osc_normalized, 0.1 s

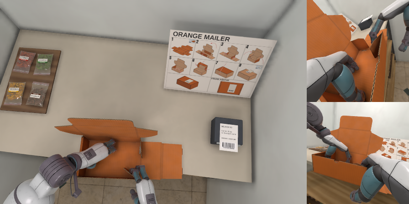R 740 -103 916, 26 48 -84, 94 7 33, 69, tips 21 13 153, 30 103 154, 6 103 154. L 826 47 903, 2 0 -100, -73 68 -1, 77, tips 20 -9 153, 29 -106 155, 6 -106 155. Base. Camera 782 -181 1895, 31 4 -95, 12 -99 0

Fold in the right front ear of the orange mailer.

[-0.039, 0.034, 0.003, 0.008, 0.022, 0.008, -0.17, 0.000, 0.000, 0.000, 0.000, 0.000, 0.000, 0.000, 0.000, 0.000, 0.000, 0.000, 0.000, 0.000, 0.000, 0.000, -0.27, 0.000, 0.000, 0.000, 0.000, 0.000, 0.000, 0.000, 0.000, 0.000, 0.000, 0.000, 0.000]
